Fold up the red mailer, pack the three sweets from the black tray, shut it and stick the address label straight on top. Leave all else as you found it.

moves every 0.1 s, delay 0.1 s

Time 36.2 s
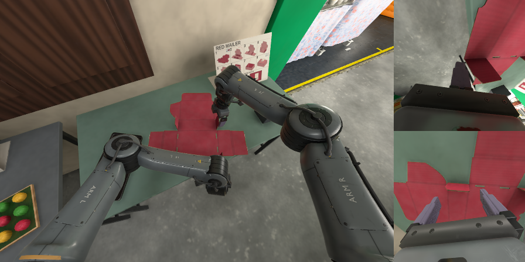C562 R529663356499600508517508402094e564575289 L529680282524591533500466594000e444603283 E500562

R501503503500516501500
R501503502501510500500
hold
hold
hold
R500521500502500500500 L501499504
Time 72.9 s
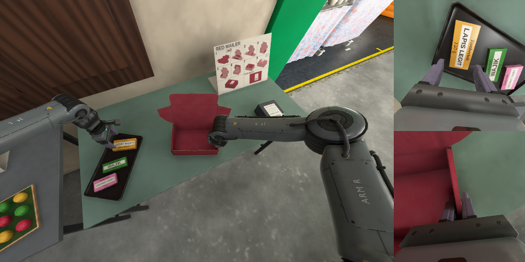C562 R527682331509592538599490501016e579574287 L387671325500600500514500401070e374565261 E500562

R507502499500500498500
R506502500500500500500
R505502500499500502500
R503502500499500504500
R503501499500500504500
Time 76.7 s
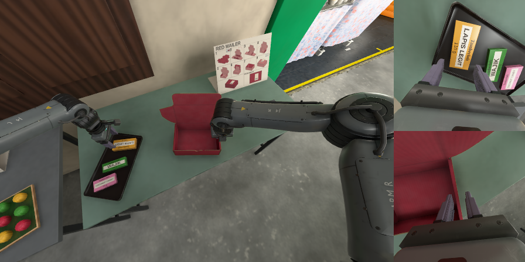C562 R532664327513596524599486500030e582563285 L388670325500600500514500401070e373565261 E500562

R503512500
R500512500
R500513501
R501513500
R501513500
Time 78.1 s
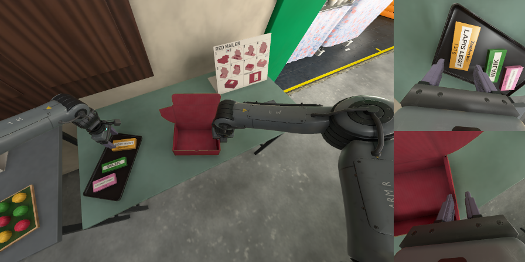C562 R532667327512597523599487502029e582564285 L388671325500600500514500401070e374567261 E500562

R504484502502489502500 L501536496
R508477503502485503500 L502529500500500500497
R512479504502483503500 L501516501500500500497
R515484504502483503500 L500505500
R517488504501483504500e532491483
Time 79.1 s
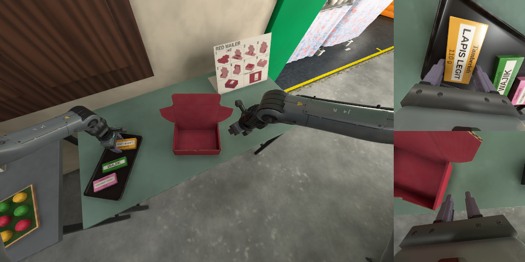C562 R547652331486595528583496556030e612556269 L388686324500600500513500401064e376573264 E500562

R520491504501483504500 L500488500
R520491504501483504500 L500476500500500500497
R519491504501483503500 L499466501
R518492503501485503500 L500464500500500500497
R511495502501491502500 L500477500
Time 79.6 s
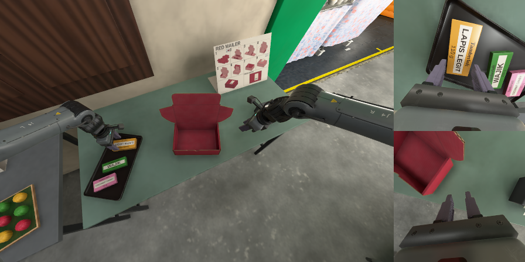C562 R558647333471593523561499579030e621555261 L388674324500600500513500401061e373566261 E500562

L500493500500500500497
hold
hold
L500500500499500500497
L500500500499500500497
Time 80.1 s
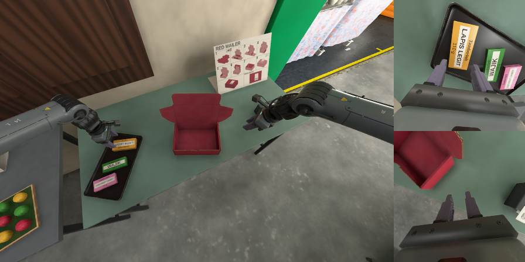C562 R560646333469593522557500582030e621555260 L388670324500600500513500401063e373565260 E500562

L500501500500500500500
hold
hold
L500500500500500500497
L500500500500500500497
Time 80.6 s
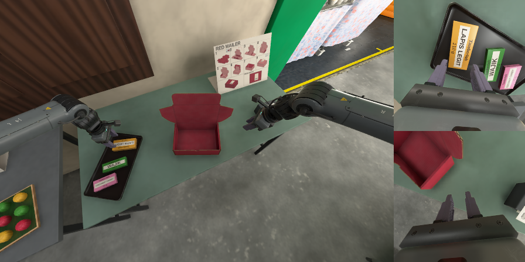C562 R560646333469593522557500582030e621556260 L388670324500600500513500401059e373565260 E500562

hold
L500500500500500500497
L500500500500500500497
L500500500500500500497
hold
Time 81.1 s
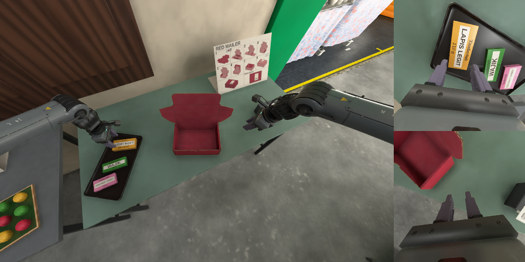C562 R560646333469593522557500582030e621556260 L388670324500600500513500401056e373565260 E500562

L500500500500500500497
L501500501500500500497
L502501501
L501501500500500500497
L500500500500500500497
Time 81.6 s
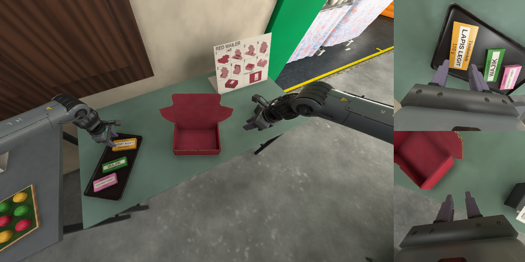C562 R560646333469593522557500582030e621556260 L388670324500600500513500401047e373566261 E500562

L500500500
hold
L500500500500500500497
L500500500500500500497
L500500500500500500497
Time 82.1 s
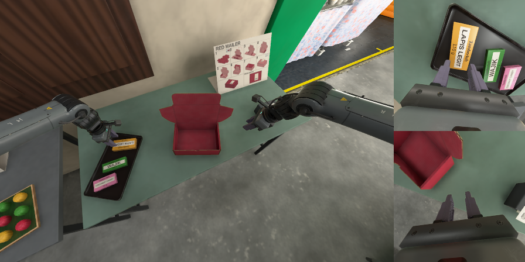C562 R560646333469593522557500582030e621556260 L388670324500600500513500401044e373566261 E500562

hold
L500500500500500500497
L500500500500500500497
L500500500500500500497
hold
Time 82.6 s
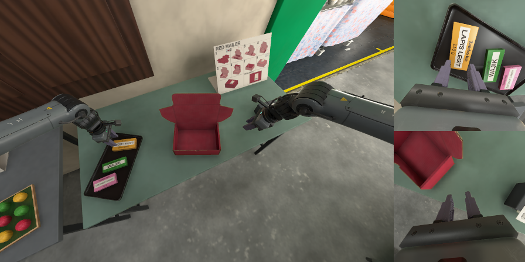C562 R560646333469593522557500582030e621556260 L388670324500600500513500401041e373566261 E500562

hold
L500500500500500500497
hold
L500500500500500500497
hold
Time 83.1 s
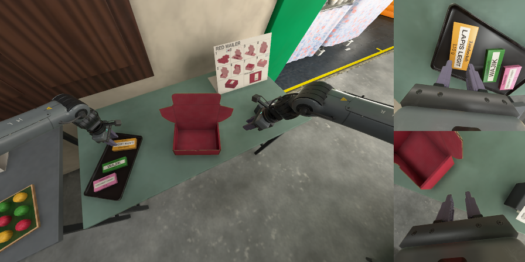C562 R560646333469593522557500582030e621556260 L388670324500600500513500401033e373566261 E500562

L500500500500500500497
hold
L500500500500500500497
hold
L500500500500500500497
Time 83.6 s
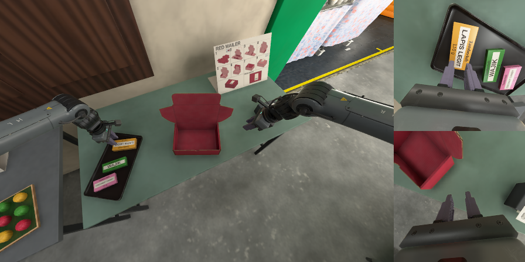C562 R560646333469593522557500582030e621556260 L388670324500600500513500401027e373566261 E500562

hold
L500500500500500500497
hold
L500500500500500500497
hold
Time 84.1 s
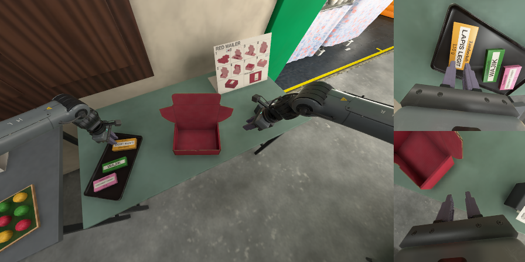C562 R560646333469593522557500582030e621556260 L388670324500600500513500401018e373566261 E500562

L500500500500500500497
hold
L500500500500500500497
hold
L500500500500500500497
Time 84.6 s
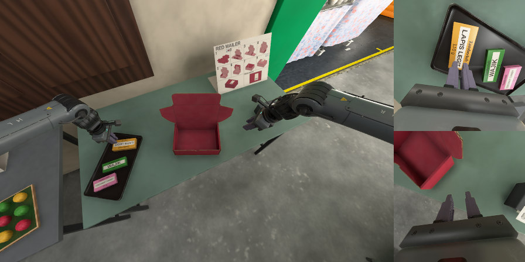C562 R560646333469593522557500582030e621556260 L388670324500600500513500401012e373566261 E500562

hold
L500500500500500500497
hold
L500500500500500500540
L500500500500500500540
L500500500500500500540
L500500500500500500540
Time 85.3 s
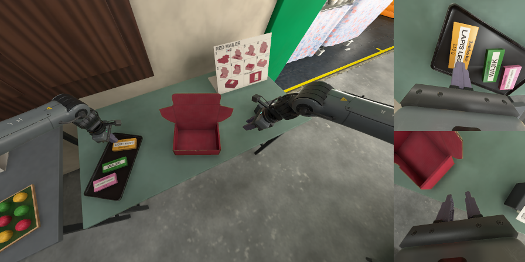C562 R560646333469593522557500582030e621556260 L388670324500600500513500401000e373566261 E500562

L500500500500500500540
L500500500500500500540
L500500500500500500540
L500500500500500500530
hold
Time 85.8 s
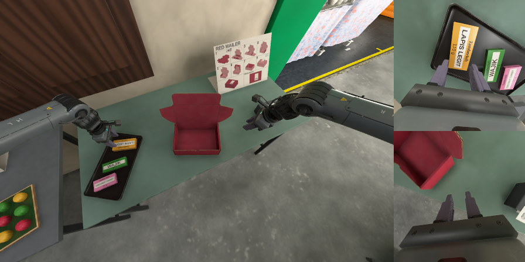C562 R560646333469593522557500582030e621556260 L388670324500600500513500401065e373566261 E500562

hold
hold
hold
L500504500
L500517499
L500525498
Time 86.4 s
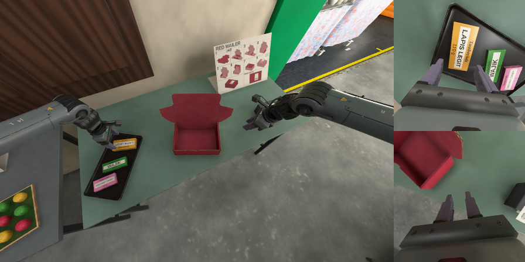C562 R560646333469593522557500582030e621556260 L388674324500600500513500401074e374567261 E500562

L500516499
hold
L499500501
hold
L500503499
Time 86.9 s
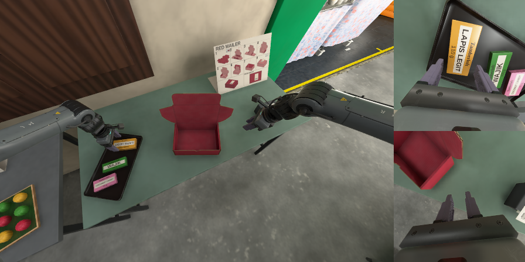C562 R560646333469593522557500582030e621556260 L388678324500600500513500401074e374569262 E500562

L500511500
L500518500
L501518500
L501515500
L500508500
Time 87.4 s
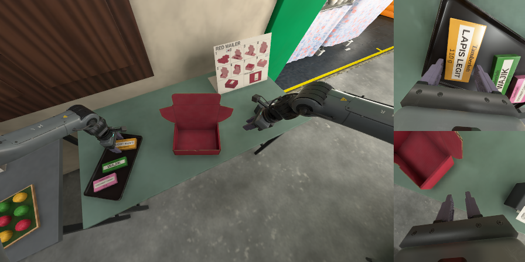C562 R560646333469593522557500582030e621556260 L388686324500600500513500401074e376573264 E500562

hold
hold
L500500500500499500496
L500500500
L500500500500500500500
hold
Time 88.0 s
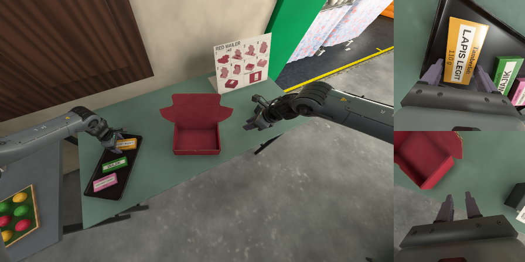C562 R560646333469593522557500582030e621556260 L388686323500600500514500401073e376574264 E500562

L500500500500500500496
hold
L500500500500500500496
hold
L500500500500500500496
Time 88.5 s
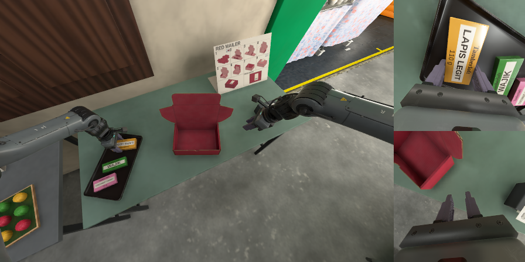C562 R560646333469593522557500582030e621556260 L388686324500600500513500401062e376574264 E500562

hold
hold
hold
L500500500500500500496
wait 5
L500487500
L500474500
L499464501
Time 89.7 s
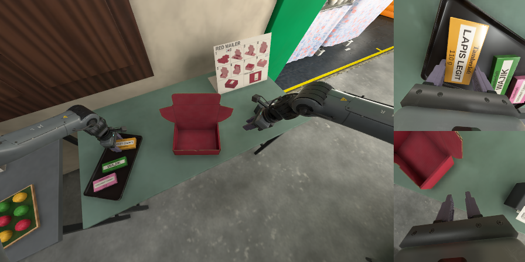C562 R560646333469593522557500582030e621556260 L388681323500600500513500401060e374571263 E500562

L499463501
L500475501
hold
hold
hold
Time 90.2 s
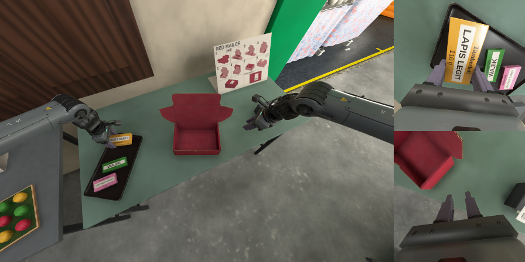C562 R560646333469593522557500582030e621556260 L388670324500600500513500401060e373566260 E500562

L518496499500494500500e503495503
L537492498500488500500
L548490499500485500500
L551489498500483500500
L552488498500482500500
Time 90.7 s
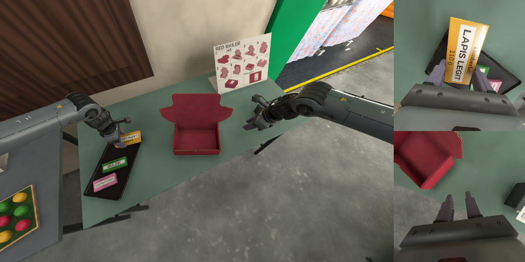C562 R560646333469593522557500582030e621556260 L407666323499600500535500406060e377565264 E500562

L552489498500482499500
L551489498500482499500
L551489498500483500500e522496518
L552490498500483500500e525497519
L553492499500482499500e527500519
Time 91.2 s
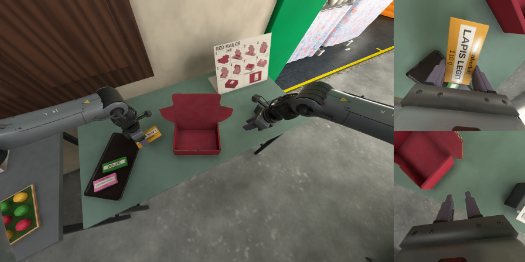C562 R560646333469593522557500582030e621556260 L436661321500600500564500423060e388564274 E500562

L552495499499482499500e533496520
L552497501500482500500e537493520
L552499502500483500500e540497519
L553499502500483500500e539503517
L552500502500482500500e544498515
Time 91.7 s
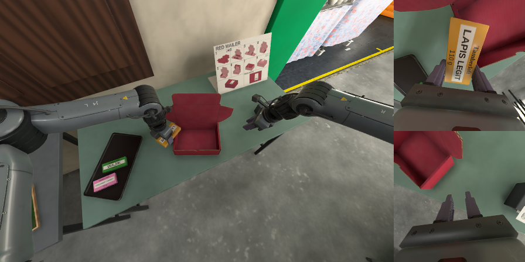C562 R560646333469593522557500582030e621555260 L465659321500600499586500449060e408563284 E500562

L552500502501482500500e544496512
L552499503501483500500
L552500502500483499500e546502507
Re499497501 L553499502500482499500e549500504
L552500502501482500500e549505502
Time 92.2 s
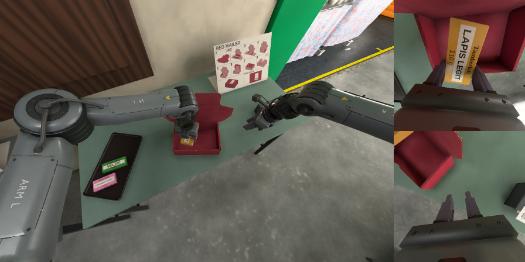C562 R560646333469593521557500582030e621555260 L494659322500600499598500480060e435562289 E500562

L550507502501484500500e549511499
L544516502500487500500
L528530501500492500500
L511544501
L500548501
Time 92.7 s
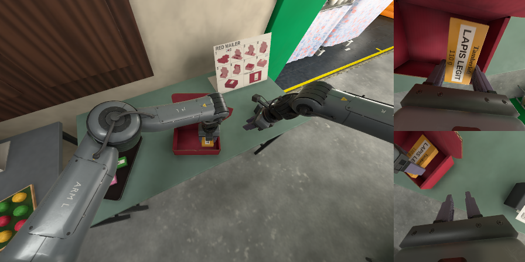C562 R560646333469593522557500582030e621555260 L513672323500600499600500500060e456574287 E500562

L499542501
L503526501
L507512501501500500510
L505505501501500500505
L501504500500500500500
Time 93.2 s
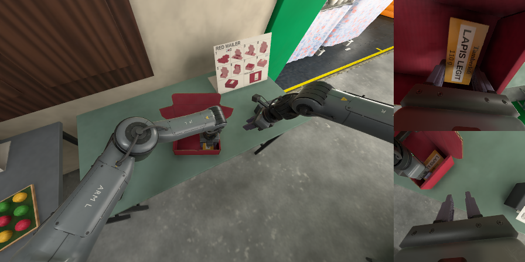C562 R560646333469593522557500582030e621555260 L515685323500600500600500500062e461582285 E500562

hold
hold
hold
hold
hold
L500479500
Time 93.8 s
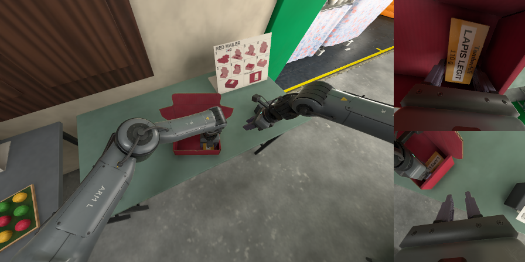C562 R560646333469593522557500582030e621555260 L515686323500600500600500500065e461583285 E500562

L500457499
L497447500
L491450499
L474465497500505500500
L456482497500510500500
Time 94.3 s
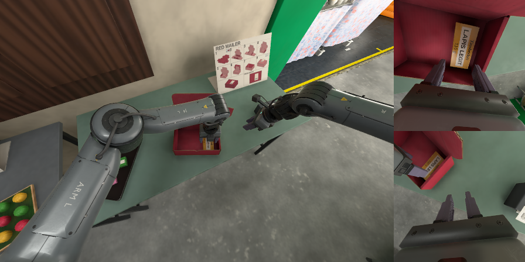C562 R560646333469593522557500582030e621555260 L512663323500600501600500499065e449567288 E500562

L446494497499511500500e451481502
L445499497499511500500e451481498
L446500497500512500500
L445501496500512500500
L445500496499512500500
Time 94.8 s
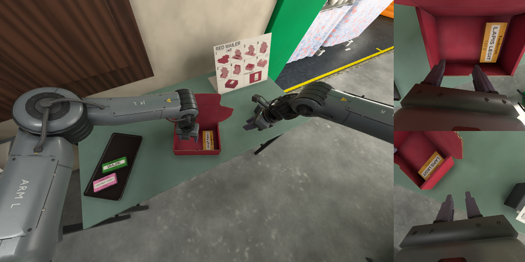C562 R560646333469593522557500582030e621555260 L483661321500600501597500477065e421560287 E500562

L445500497499511501500e455498488
L445500497500511501500e456498485
L445500495500512500500e458495482
L447501489500512500500
L450502483500511500500
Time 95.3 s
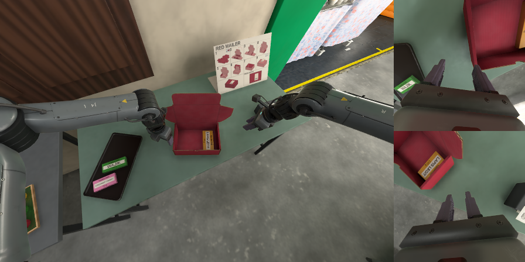C562 R560646333469593522557500582030e621555260 L452660319500600500590500456065e397557278 E500562

L452502476500511500500
L454503471499512500500
L455503469500512500500
L455503469500512500500e459509461
L455503469499511501500e460515458
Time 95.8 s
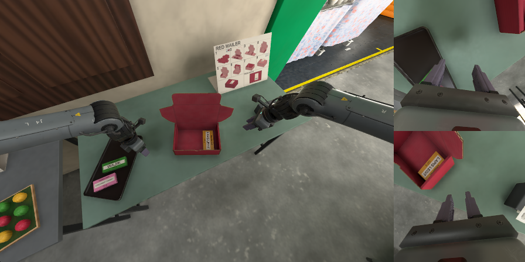C562 R560646333469593522557500582030e621555260 L426662304501600500578500437065e373559260 E500562

L455503469499511501500e465513456
L455503469500512500500e469510452
L455503469500512500500
L455504469500512500500
L455504469500512500500
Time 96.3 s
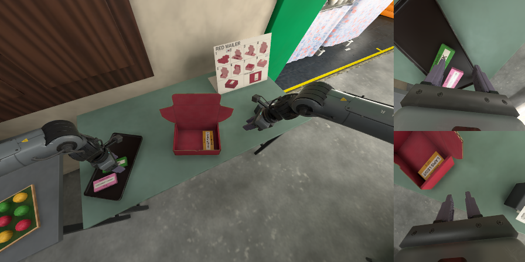C562 R560646333469593522557500582030e621555260 L401664287500600500562500421065e356567232 E500562

L455503469500512501500
L457505470500511501500
L467513478499510500500
L479519486499508500500
L490514494500504501500
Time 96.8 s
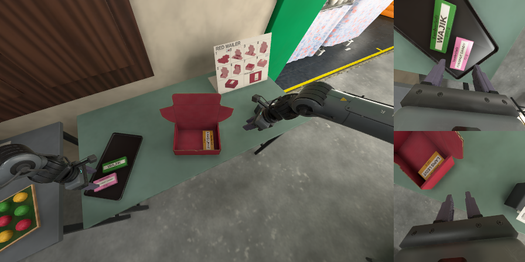C562 R560646333469593522557500582030e621555260 L379668273501600500544499410065e352575210 E500562

hold
hold
hold
L499517500500502500497
L499533499500503500497
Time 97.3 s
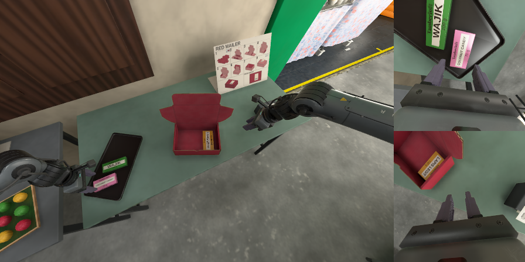C562 R560646333469593522557500582030e621555260 L378674272500600500541500409065e352575210 E500562

L499535498
L500528500
L500516500
L500505500
hold
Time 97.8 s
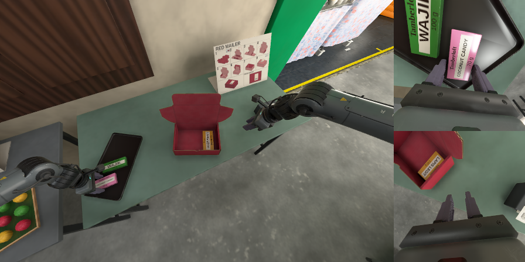C562 R560646333469593522557500582030e621555260 L377686271500600500540500408062e352575216 E500562

L500500500500500500496
hold
L500500500500500500496
hold
L500500500500500500496
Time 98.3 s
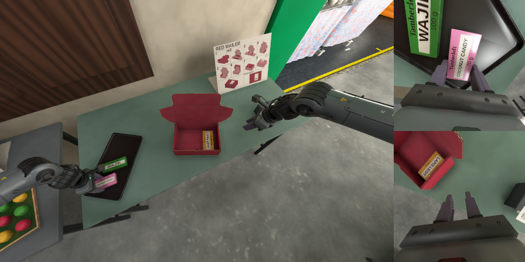C562 R560646333469593522557500582030e621555260 L377686271500600500540500408054e352575216 E500562

hold
hold
L500500500500500500496
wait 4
L500487500
L500474500
L500465500
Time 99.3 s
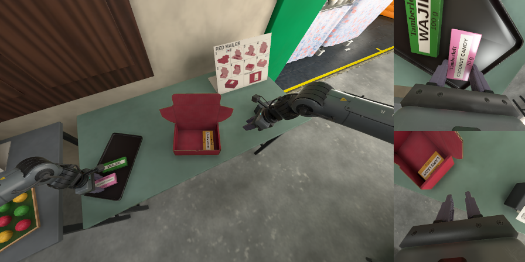C562 R560646333469593522557500582030e621555260 L377682271500600500540500408052e352575213 E500562

L500463500
L500477500
L500493500
hold
hold
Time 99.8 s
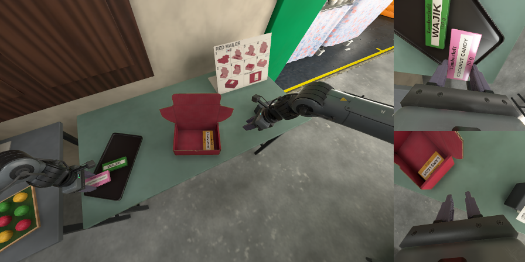C562 R560646333469593522557500582030e621555260 L377670271500600500540500408052e352576209 E500562

L514497512500495500500
L529495523500490500500
Re500499500 L538493531500489500500e506491545
L541493532501488499500e510494546
L541494530500487499500e514492548
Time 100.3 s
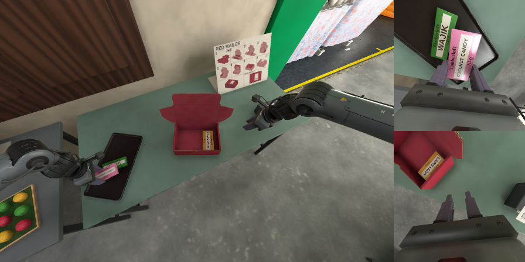C562 R560646333469593522557500582030e621555260 L390668281500600500552500415052e355572227 E500562

L541493531500487500500e517491549
L541493532500487500500e521492548
L541493532500487500500e524493546
L540493532500487500500e526495543
L540493532501487500500e527496539
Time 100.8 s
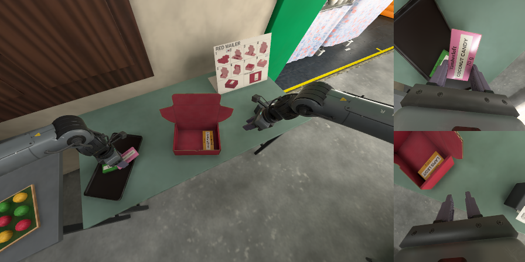C562 R560646333469593522557500582030e621555260 L413664299500600499572500431052e367568253 E500562

L541492531501487500500e530496537
L541492531500487499500e536491537
L541493531500487499500e537488534
L541493530501487500500e538492531
L545495523500487500500e539497528
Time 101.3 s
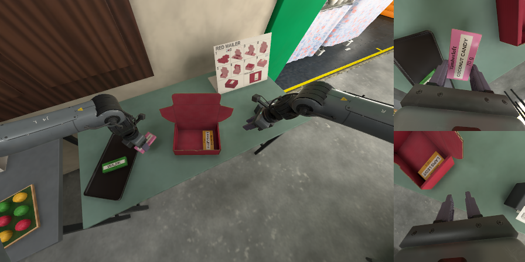C562 R560646333469593522557500582030e621555260 L436660316500600500587500451052e387564273 E500562

L549497514500488500500e541493525
L551499507501488500500e542496522
L551499504501487500500e538501518
L552500503500487500500e541503517
R500500500 L552500502500487500500e545498515
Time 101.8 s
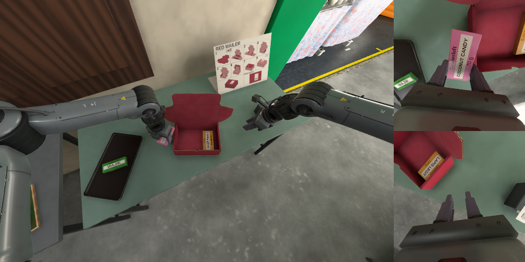C562 R560646333469593522557500582030e621555260 L463659322500600500596500474052e410563285 E500562

L552500502500487499500e546498512
L551501502500487499500e544503509
L548507502500488500500
L543516503501490500500
L527532502
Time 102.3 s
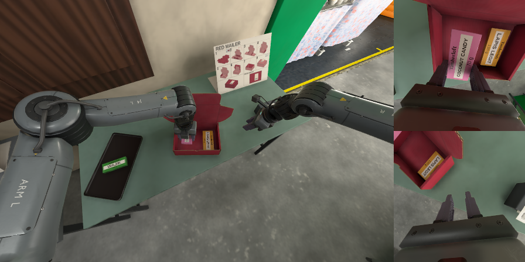C562 R560646333469593522557500582030e621555260 L491662323500600500600500497052e434566289 E500562

L510544501
L501547500500500500500
L500541500
L503527500
L505513501500500500510
